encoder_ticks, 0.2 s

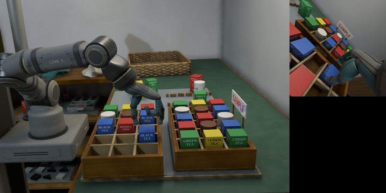R joints -83 -59 -88 77 -48 63 -19, 458 -328 114, 0 0 -100, 100 0 0, 34, tips 13 8 104, 13 71 105, 5 37 62. Torso joints 382. Base. Camera 476 -1046 415, -3 95 -31, 100 2 -4
1098,1381,1044,2927,1497,2762,1835,34,13,8,104,13,71,105,5,37,62,382,0,0,2048

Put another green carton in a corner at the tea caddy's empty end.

1100,1440,1069,2996,1511,2740,1921,34,13,8,104,13,71,105,5,37,62,382,0,0,2048
